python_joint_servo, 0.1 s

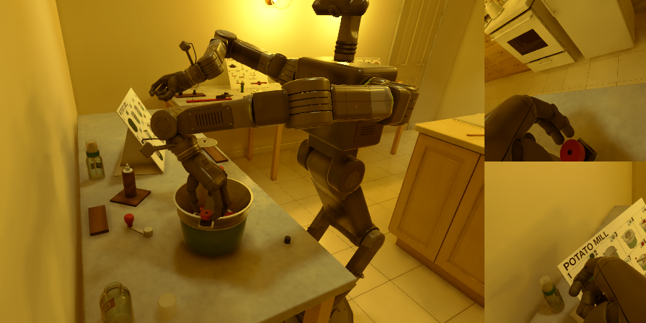R joints 120 57 -118 123 -137 86 -17, 526 -297 332, 74 20 -64, 25 -97 0, 27, tips 16 17 106, 16 76 107, 6 44 74, -10 40 66, -22 39 60. L joints 97 11 -114 57 -78 111 -11, 515 170 173, 0 0 -100, 60 -80 0, 39, tips 15 -20 124, 24 -74 125, 6 -74 125, -10 -40 66, -22 -39 59. Torso joints 378. Base. Camera 722 721 584, -43 -80 -43, -89 45 5
right.servo_j([2.089, 0.992, -2.051, 2.150, -2.396, 1.497, -0.301])
right.gripper.move(0.027)
right.move_thumb(0.016, 0.017, 0.106)
right.move_index(0.016, 0.076, 0.107)
right.move_middle(0.006, 0.044, 0.074)
right.move_ring(-0.010, 0.040, 0.066)
right.move_little(-0.022, 0.039, 0.060)
left.servo_j([1.694, 0.184, -1.989, 1.000, -1.365, 1.944, -0.191])
left.gripper.move(0.039)
left.move_thumb(0.015, -0.020, 0.124)
left.move_index(0.024, -0.074, 0.125)
left.move_middle(0.006, -0.074, 0.125)
left.move_ring(-0.010, -0.040, 0.066)
left.move_little(-0.022, -0.039, 0.059)
torso.move(0.378)
base.move(0.000, 0.000, 0.000)

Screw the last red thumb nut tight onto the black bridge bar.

right.gripper.move(0.028)
right.move_index(0.017, 0.077, 0.107)
right.move_little(-0.021, 0.039, 0.060)
left.servo_j([1.629, 0.157, -1.931, 0.737, -1.178, 2.018, 0.149])
left.gripper.move(0.038)
left.move_little(-0.021, -0.039, 0.059)
